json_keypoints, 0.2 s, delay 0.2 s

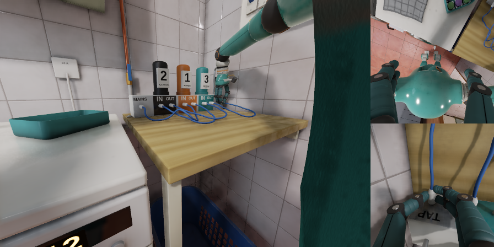R 407 -770 903, 1 -22 -97, 27 94 -21, 7, tips 0 -14 144, 12 9 146, -12 11 147. L 303 -5 1259, 0 0 -100, 0 -100 0, 126, tips 0 75 145, 12 -74 147, -12 -74 147. Base. Camera 149 -74 947, 58 -78 -24, -80 -60 0
{"right": {"points": [406.1, -743.5, 1020.4, 403.2, -783.0, 906.4, 410.6, -757.6, 900.6], "thumb": [0.0, -13.8, 144.2], "index": [11.5, 9.3, 145.8], "middle": [-11.5, 11.3, 146.5]}, "left": {"points": [303.1, -4.5, 1378.9, 303.3, -77.7, 1259.0, 303.2, 68.4, 1258.9], "thumb": [0.0, 75.1, 145.4], "index": [11.5, -74.1, 146.5], "middle": [-11.5, -74.1, 146.5]}, "base": [0.0, 0.0, 0.000]}

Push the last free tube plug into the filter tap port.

{"right": {"points": [416.8, -746.3, 1021.6, 416.3, -783.0, 906.9, 421.7, -764.2, 902.6], "thumb": [0.0, 15.9, 126.6], "index": [11.5, -13.9, 132.9], "middle": [-11.5, -14.5, 133.2]}, "left": {"points": [304.2, -5.3, 1378.7, 304.2, -78.4, 1258.7, 304.2, 67.7, 1258.6]}, "base": [0.1, 0.0, 0.000]}
